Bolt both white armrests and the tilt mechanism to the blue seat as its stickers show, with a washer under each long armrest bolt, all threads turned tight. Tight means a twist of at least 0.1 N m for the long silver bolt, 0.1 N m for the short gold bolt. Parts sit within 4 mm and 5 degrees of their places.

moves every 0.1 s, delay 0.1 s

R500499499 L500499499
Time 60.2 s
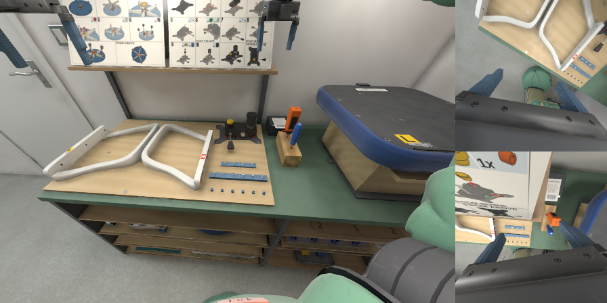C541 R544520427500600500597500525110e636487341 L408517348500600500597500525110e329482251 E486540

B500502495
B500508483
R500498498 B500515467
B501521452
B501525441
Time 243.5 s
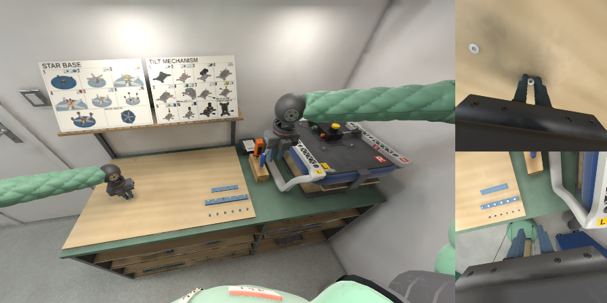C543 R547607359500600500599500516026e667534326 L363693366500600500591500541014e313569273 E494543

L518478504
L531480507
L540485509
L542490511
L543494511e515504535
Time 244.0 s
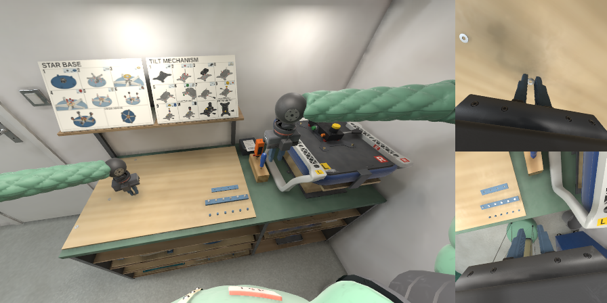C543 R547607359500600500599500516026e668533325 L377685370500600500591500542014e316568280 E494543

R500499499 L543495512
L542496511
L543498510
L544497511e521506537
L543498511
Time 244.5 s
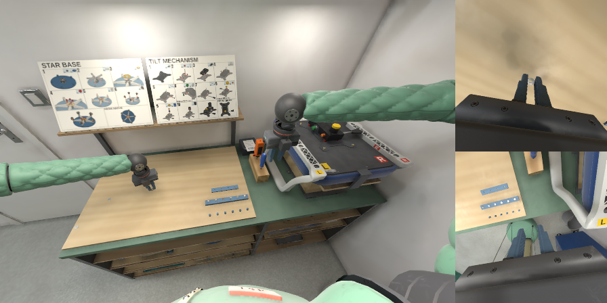C543 R547607358500600500599500516026e668533325 L400684376500600500591500542014e324570296 E494543

L542499511
L542500510
L543501511e526509535
L542503511e528509535
L542504511e530512534
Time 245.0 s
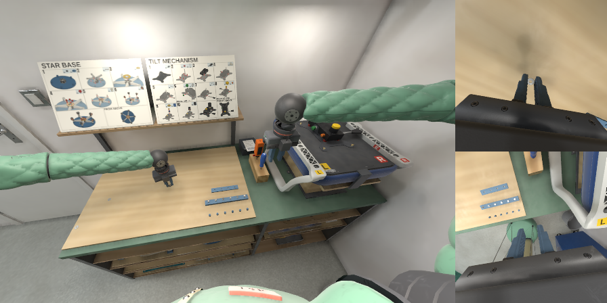C543 R547607358500600500599500516026e667533325 L422685382500600500591500541014e335574313 E494543

L539506510e529514530
L530508507e524511524
L519509504e518511516
L508509501e512511509
L502509499e507508505
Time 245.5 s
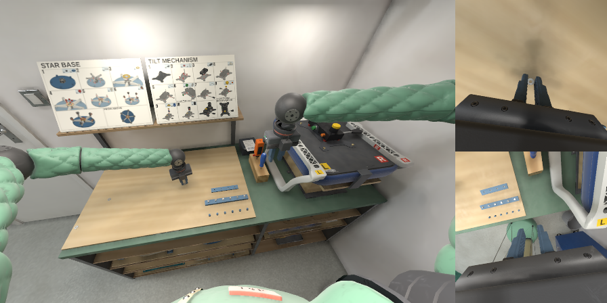C543 R547607358500600500599500516026e667533324 L438689387500600500591500541014e344579322 E494543

L499508499
L499507499
L499504499
hold
hold
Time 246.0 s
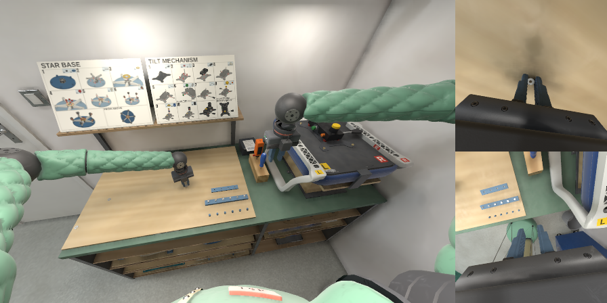C543 R547607358500600500599500516026e667533325 L438693387500600500591500541014e345580323 E494543

hold
hold
hold
L498500499
hold
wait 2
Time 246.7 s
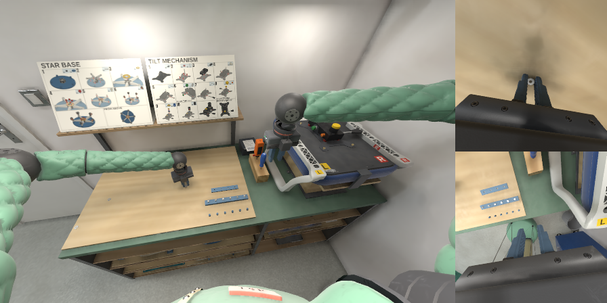C543 R547607358500600500599500516026e667533325 L438693387500600500591500541014e345580322 E494543

R486509502e485500519 L500498498500500500511
R471520506e471501535
R459527510e460505545
R453531512e454511548 L498500500
R451534512e452514547
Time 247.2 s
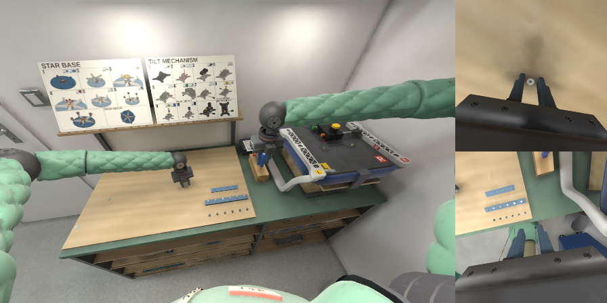C543 R531619363500600500599500516026e652535342 L438693387500600500591500541025e345580322 E494543

R452533511e450516543 L500496499
R453532510e450519539 L500486497
R452534510e446522537 L497475495500501500500
R453533511e449523532 L487468489500502500500
R452533511e448524529 L477465481500503500500
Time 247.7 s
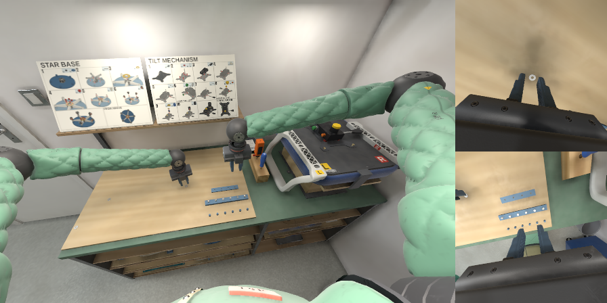C543 R505637369501600499599500516026e625543361 L436684384500600500592500540025e341575319 E494543

R452534512e447524526 L467465472500504500500
R452533512 L462464468500504500500
R453534512 L460468465500504500500
R453534512 L460468465500504500500
R454533513e448528513 L460469466499504500500e473482454
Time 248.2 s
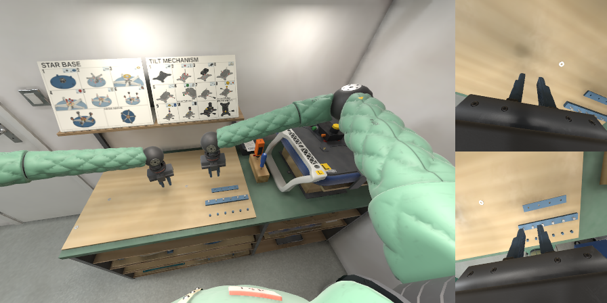C543 R480657376501600499599499516026e598557373 L416667368500600501594499533025e324565295 E494543

R454534513e446527510 L459468466499504501500e473480451
R454533513e447529507 L459469465499504501500
R454533513e446530504 L460470465499504500500
R454533513e446531501 L459469465500504500500
R455533512e447531498 L459469465500504500500
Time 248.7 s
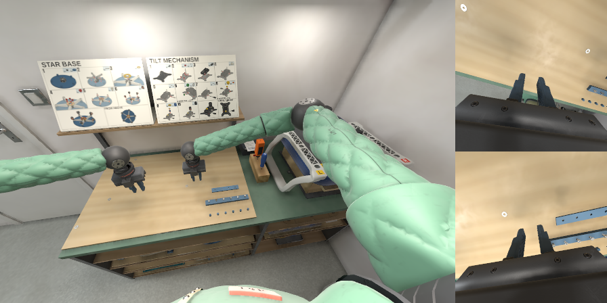C543 R454676383501600499599499516026e571571376 L394651350500600500597499526025e311556263 E494543

R460529511e451528496 L459469464499504501500
R469522509 L460469465500504501500
R484512506 L460469465500504500500
R496502502 L461470466499503500500
L465473470499503501500
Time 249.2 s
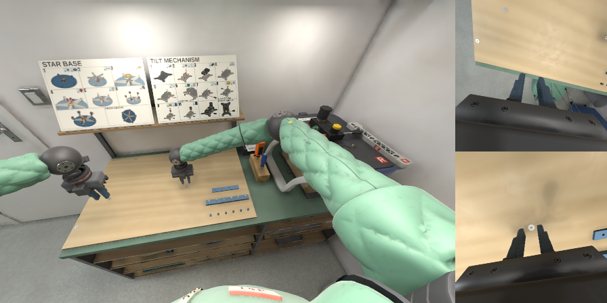C543 R441686387500600500599500516026e556579375 L372635331501600500598499519025e307554226 E494543

R502499500 L471478475
L483487486
L495495495500500500500
hold
hold
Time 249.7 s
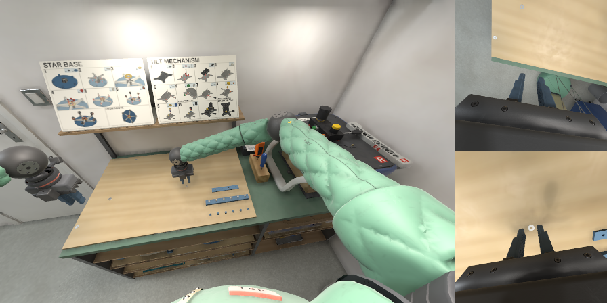C543 R441687388500600500599500516026e556580376 L363630325500600500599500517025e308554213 E494543

hold
hold
R502497498 L502498499
R502497499 L503498499
hold
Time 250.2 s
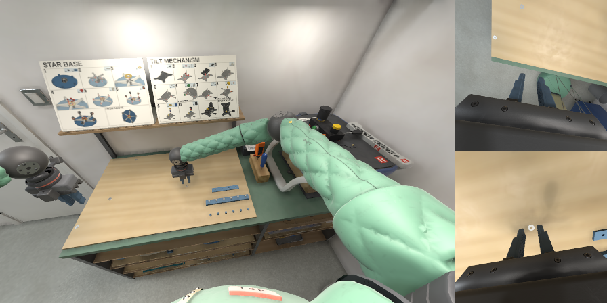C543 R441686388500600500599500516026e556579376 L364630325500600500599500517025e308554213 E494543

R501498499 L502498500
hold
L501498499
hold
hold
hold
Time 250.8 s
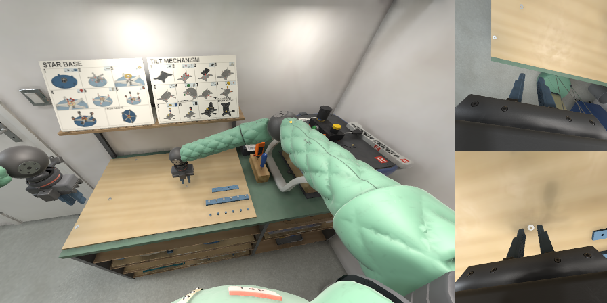C543 R441686387500600500599500516026e556579376 L364629325500600500599500517025e308554213 E494543

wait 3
R501499500
hold
R501499499
hold
hold
R500507498
R499514496
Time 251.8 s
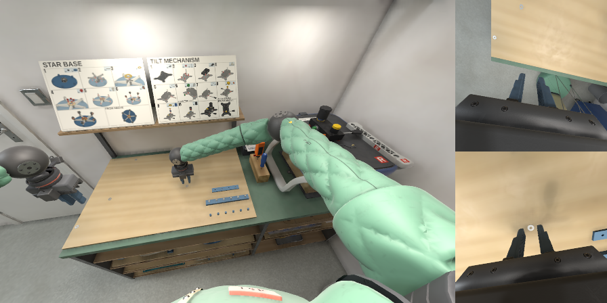C543 R441688387500600500599500516026e556580375 L364629325500600500599500517025e308554213 E494543

R500515496
R501511499
R501508499
R501506499
R501504499
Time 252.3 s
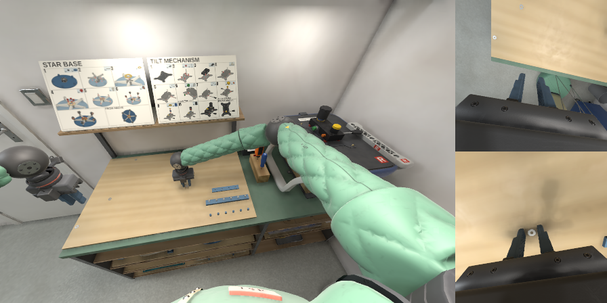C543 R440693387500600500599500516025e555585374 L364629325500600500599500517025e308554213 E494543

Re493505498
R501505499
hold
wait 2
R501505499500500500475
hold
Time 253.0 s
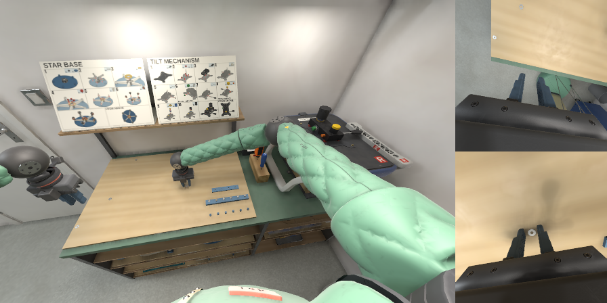C543 R440694387500600500599500516026e554584375 L364630325500600500599500517025e308554214 E494543

hold
hold
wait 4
R503494498
R507483495
R517478487e514486504
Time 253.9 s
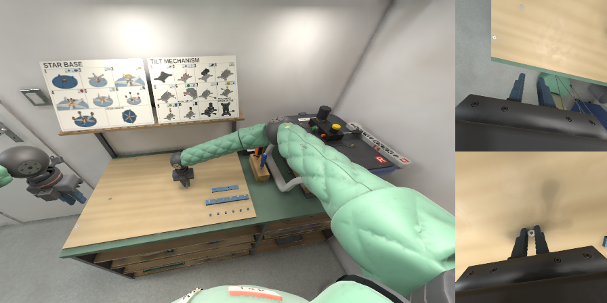C543 R441692387500600500599500516015e556583375 L364630325500600500599500517025e308554214 E494543

R529480478e523485504
R535484473e529490502
R537488472e531495500
R538491472e531495499
R537493472e528493499
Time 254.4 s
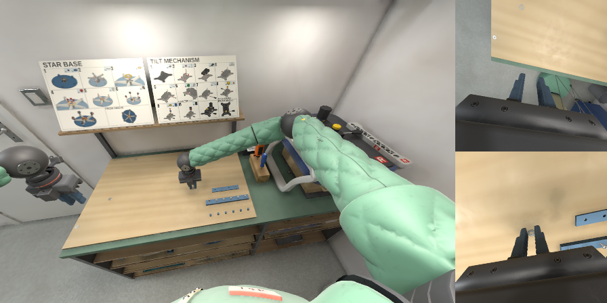C543 R457684374500600501599500516015e574575376 L364629325500600500599500517025e308554213 E494543

R537494472
R537496472
R532502476
R523508483
R512506490
